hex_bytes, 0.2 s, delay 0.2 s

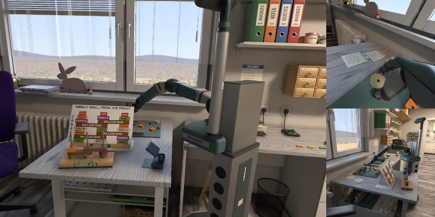R -294 509 1670, -39 91 -13, -32 0 95, 39, tips 15 20 124, 23 73 125, 6 73 125. Base. Camera 1341, 1 23 97, 100 -4 0

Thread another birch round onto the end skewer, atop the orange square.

97676165582F7F47B3C12800800800800800800800800800800800800
